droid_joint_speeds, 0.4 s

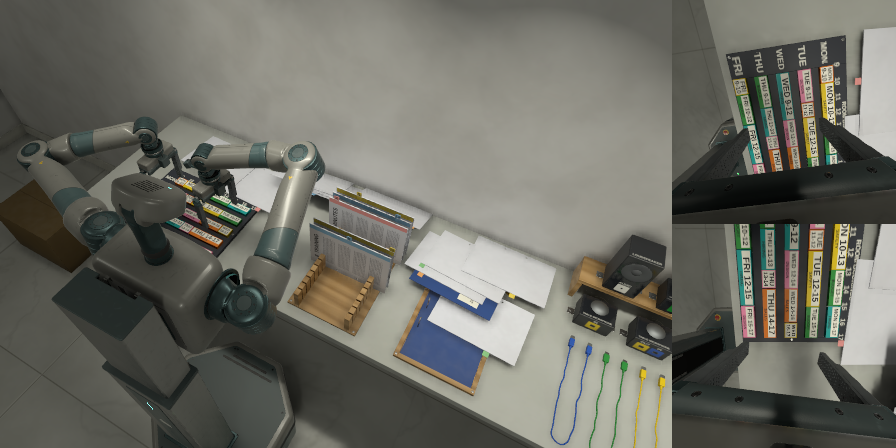R joints 107 -7 -100 102 104 -75 24, 423 171 163, 0 1 -100, 99 -15 0, 128. L joints 85 78 -77 128 -86 97 -40, 433 416 164, 0 0 -100, 100 -1 0, 128. Torso joints 649. Base. Camera -321 -663 1387, 57 29 -77, 47 -88 2

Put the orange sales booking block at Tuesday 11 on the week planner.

[0.03, 0.01, 0.03, 0.01, 0.03, -0.02, 0.00, 0.00, 0.02, 0.03, 0.03, 0.04, 0.05, 0.03, 0.02, 0.00, 0.000, 0.000, 0.000, 0.000]
